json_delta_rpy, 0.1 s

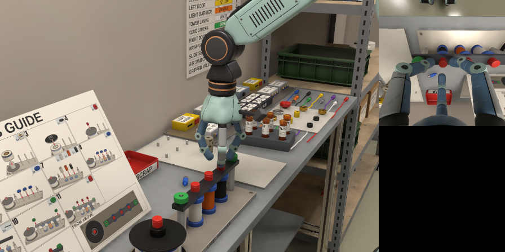R 371 32 119, 0 1 -100, 48 88 1, 34, tips 0 -25 146, 22 12 146, -21 12 146. Base. Camera -57 858 543, 49 -80 -35, -85 -52 0

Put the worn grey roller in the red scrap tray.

{"arm": {"position": {"x": 10.3, "y": -15.3, "z": 7.5}, "grip": 0.29}}
